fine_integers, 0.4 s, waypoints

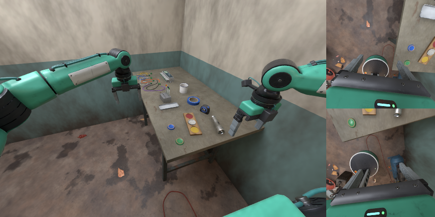R 350 -402 1113, 0 0 -100, 0 -100 0, 110. L 688 8 1100, 3 -1 -100, -2 -100 1, 102. Camera 138 -25 1444, 76 -21 -61, -27 -96 0
34971,-40166,111343,-31398,11,32,11000,68761,759,110002,31338,-383,477,10200

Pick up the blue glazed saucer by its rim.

35050,-40176,111321,-31406,9,16,11000,68035,-9479,102240,31040,-1505,1934,9500
